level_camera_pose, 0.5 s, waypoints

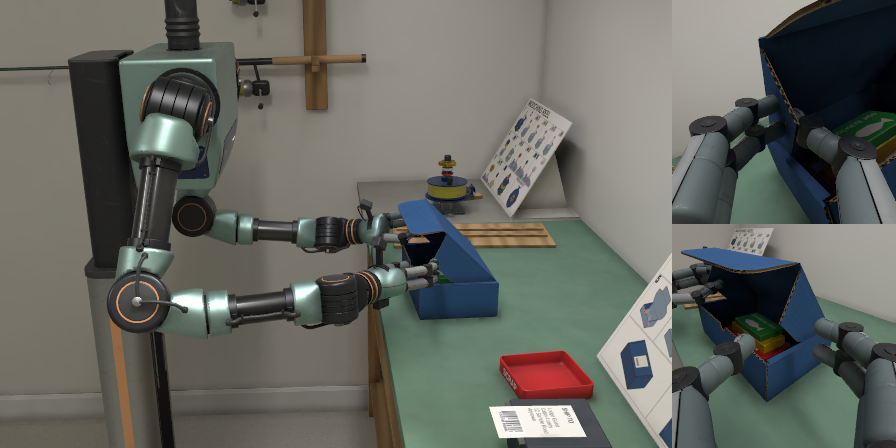R 142 538 1354, 64 8 76, 76 -13 -63, 49, tips 0 -33 146, 12 33 147, -12 32 146. L 183 549 1634, 91 -19 -38, -29 37 -88, 0, tips 0 9 146, 12 -11 148, -12 -5 146. Base. Camera 664, -1 31 95, 100 2 0
R535635589564508576576487437049t500500500i500500500m500500500 L546637658591481462471537412000t500500500i500500500m500500500 B500500500

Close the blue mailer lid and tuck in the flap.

R543624588523532592597497476049m500501500 L546638658590482461470538413000t500480488i500524489m500504498 B500500501
